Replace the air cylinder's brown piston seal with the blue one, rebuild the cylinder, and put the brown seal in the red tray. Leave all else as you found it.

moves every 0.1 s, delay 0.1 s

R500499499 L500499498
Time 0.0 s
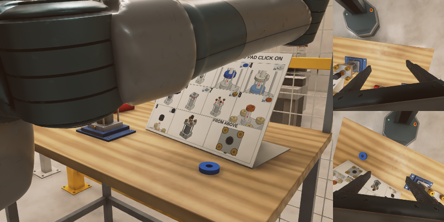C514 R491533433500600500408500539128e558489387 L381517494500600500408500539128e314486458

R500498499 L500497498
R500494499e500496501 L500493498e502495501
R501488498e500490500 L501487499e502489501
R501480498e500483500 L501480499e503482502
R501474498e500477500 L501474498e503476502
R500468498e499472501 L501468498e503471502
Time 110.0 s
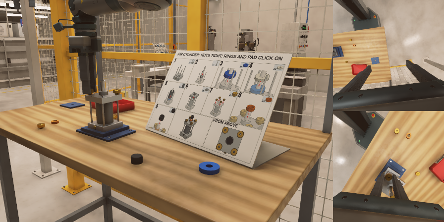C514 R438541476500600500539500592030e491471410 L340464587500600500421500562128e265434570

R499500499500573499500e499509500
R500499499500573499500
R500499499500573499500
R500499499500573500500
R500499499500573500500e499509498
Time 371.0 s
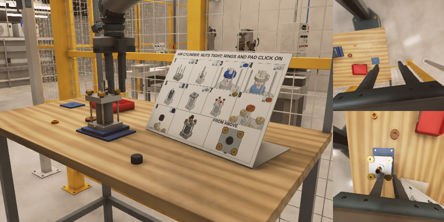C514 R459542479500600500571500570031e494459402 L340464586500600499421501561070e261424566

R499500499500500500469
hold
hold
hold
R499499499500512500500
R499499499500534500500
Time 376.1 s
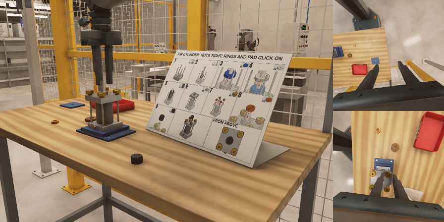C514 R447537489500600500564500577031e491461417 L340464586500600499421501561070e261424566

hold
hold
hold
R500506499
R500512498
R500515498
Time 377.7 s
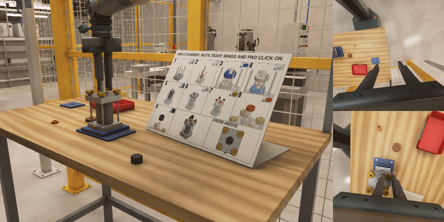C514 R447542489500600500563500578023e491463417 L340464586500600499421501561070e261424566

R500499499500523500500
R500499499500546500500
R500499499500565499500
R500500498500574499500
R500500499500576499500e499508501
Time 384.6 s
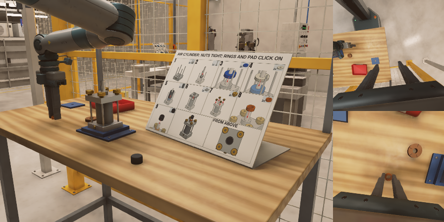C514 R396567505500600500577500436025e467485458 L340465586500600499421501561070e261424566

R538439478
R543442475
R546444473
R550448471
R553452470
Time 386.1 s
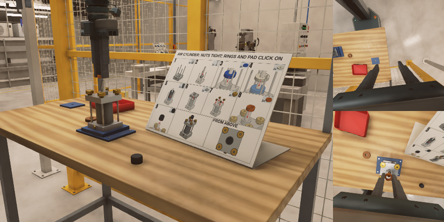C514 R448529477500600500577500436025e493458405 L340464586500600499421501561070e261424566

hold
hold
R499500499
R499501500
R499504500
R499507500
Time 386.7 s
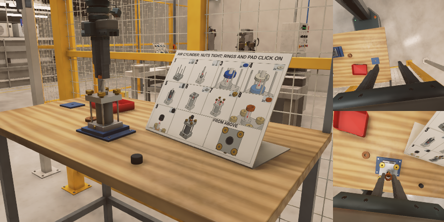C514 R448530478500600500577500436025e493458406 L340464586500600499421501561070e261424566

R499509499
R499509499
R500507498
hold
R500501499
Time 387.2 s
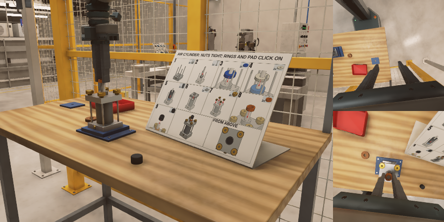C514 R448533478500600500577500436025e493460406 L340464586500600499421501561070e261424566

hold
hold
R499507499
R499514499
R499518498
R500517499
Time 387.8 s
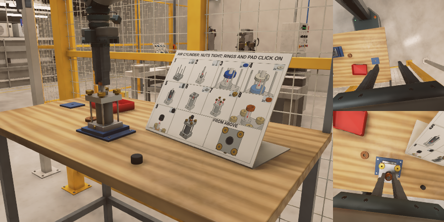C514 R448536478500600500577500436025e493462406 L340464586500600499421501561070e261424566

R500514499
R500512499
hold
R500505499
hold
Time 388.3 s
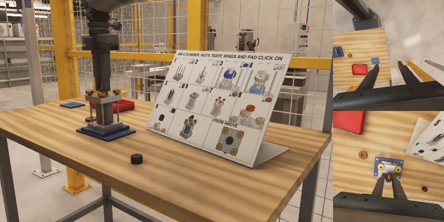C514 R448540477500600500577500436025e493464406 L340464586500600499421501561070e261424566

hold
hold
R500502499
R500500499500500500514
R500500499500500500513
hold
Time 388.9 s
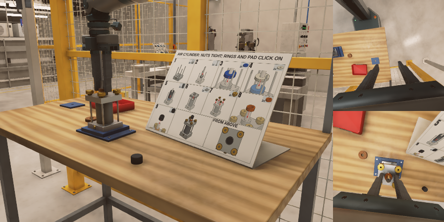C514 R448540478500600500577500436039e493464406 L340465586500600499421501561070e261424566

hold
R499496499
R499486499
R500474498
R505461490
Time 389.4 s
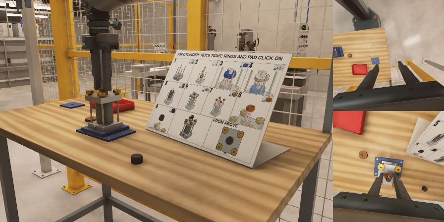C514 R448537478500600500577500436038e493463406 L340464586500600499421501561070e261424566

R511457478500500500508e503474476
R519472462
R526493449
R530514441
R532526438
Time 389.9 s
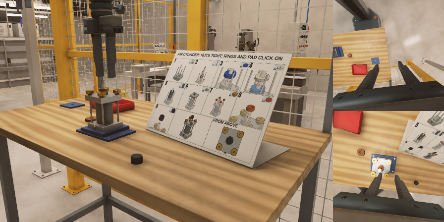C514 R457530462500600500577500436046e494457388 L340464586500600499421501561070e261424566

R531533439
R530537440
R529540442
R529542443
R529543444
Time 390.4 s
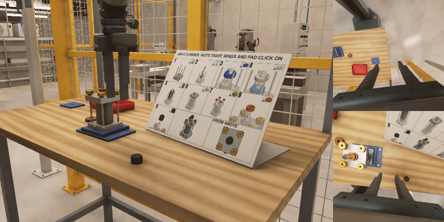C514 R468543442500600500577500436046e489461360 L340464586500600499421501561070e261424566

R528545445
R528547446
R526547449
R522543456
R517535466
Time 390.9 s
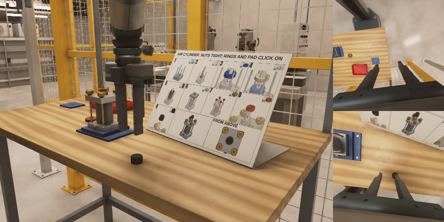C514 R479561422500600500577500436046e481461343 L340464586500600499421501561070e261424566

R510523479
hold
R501504496
hold
hold
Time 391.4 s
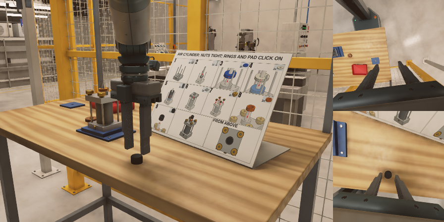C514 R481568417500600500577500436046e480461341 L340464586500600499421500561070e261424566

hold
R499507500
R499515500
R498520500
R498519500
R499512500
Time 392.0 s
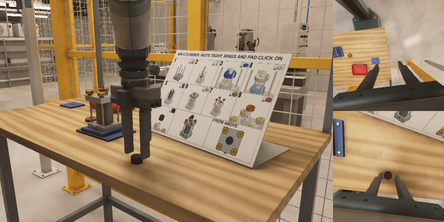C514 R481572417500600500577500436046e481463343 L340464586500600499421500561070e261424566

hold
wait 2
R499499500500500500460
R499499500500500500460
R499499500500500500460
hold
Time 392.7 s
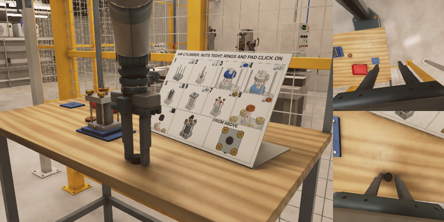C514 R481574417500600500577500436046e481464343 L340464586500600499421500561070e261424566

hold
R499499499500500500460
R499499499500500500490
R499499499500500500490
R499499500500500500490
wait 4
R498489502
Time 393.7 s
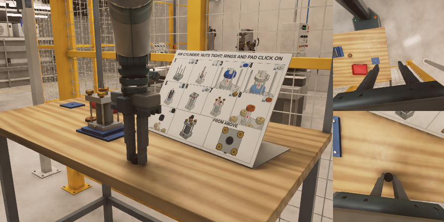C514 R481574417500600500577500436029e481464344 L340464586500600499421500561070e261424566

R496477505
R491462515e503490502
R486452524
R481447533
R478446539
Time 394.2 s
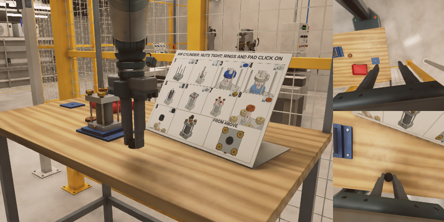C514 R478561423500600500577500436029e482461345 L340464586500600499421500561070e261424566

R476448543
R475450545
R474452547
R473454548
R472457551
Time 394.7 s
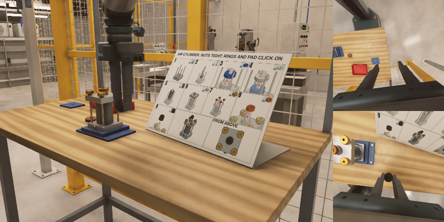C514 R469542441500600500577500436029e488460359 L340464586500600499421500561070e262424566

R470460552e518492563
R469465555e515492571
R468470556e512492574
R467478558e508494578
R467487558e504496577
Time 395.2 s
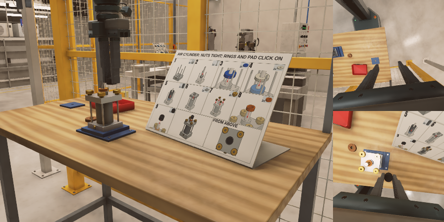C514 R457529462500600499577500436029e494457386 L340464586500600499421500561070e261424566

R472495551
R477502541
R485504525
hold
hold
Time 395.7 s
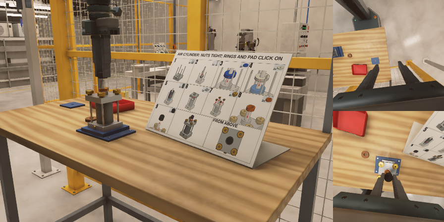C514 R448529477500600499577499436029e493458406 L340465586500600499421501561070e261424566

hold
R500499499501500500500
hold
hold
R499500499
R499501499
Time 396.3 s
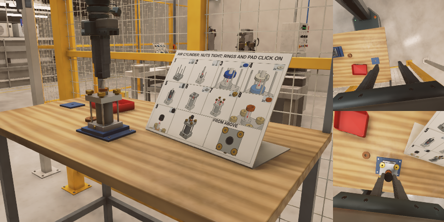C514 R448529478500600500577500436029e494458405 L340464586500600499421501561070e261424566

R499505499
R500508499
R500511499
R500512499
R500512499
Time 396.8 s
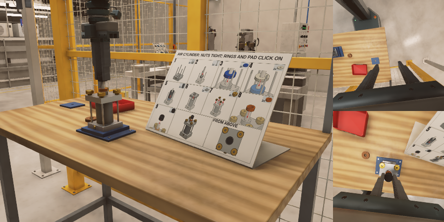C514 R448532478500600500577500436029e493460406 L340464586500600499421501561070e261424566

R499511499
R499508499
hold
hold
hold
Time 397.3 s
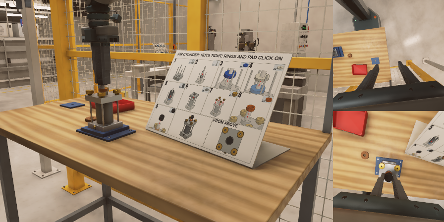C514 R448534478500600500577500436029e493461406 L340464586500600499421501561070e261424566

R500502499
R500500499500500500517
hold
hold
hold
R499496499
